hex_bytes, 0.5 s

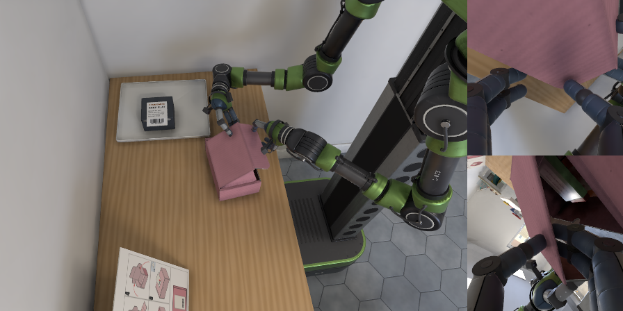R 31 983 701, 32 38 -87, 55 67 49, 2, tips 0 -6 142, 12 12 145, -12 13 146. L 135 990 697, -37 81 46, -67 -57 47, 41, tips 0 30 145, 12 -28 147, -12 -28 146. Base. Camera 1123, 4 85 53, 100 -4 0

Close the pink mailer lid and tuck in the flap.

8048027FF800800800FFF8007EF80D8008008008007F17F38B28288A78A49428CBB11800800800800800800800800800800800800
